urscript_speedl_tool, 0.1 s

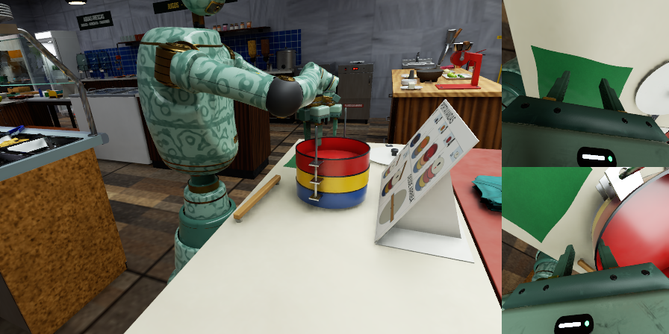R 190 304 944, 1 100 -1, 49 -2 -87, 42. L 306 361 1223, 0 100 0, 90 -1 -44, 55. Base. Camera 446, -3 38 93, 100 7 0

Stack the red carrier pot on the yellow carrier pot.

speedl(in_tool([0.193, -0.112, 0.105, 0.04, -0.03, -1.54]), a=5) # right
rq_move(161) # right
speedl(in_tool([0.003, 0.003, 0.009, 0.00, 0.00, 0.00]), a=5) # left
rq_move(127) # left
set_base([0.000, 0.000, 0.00])
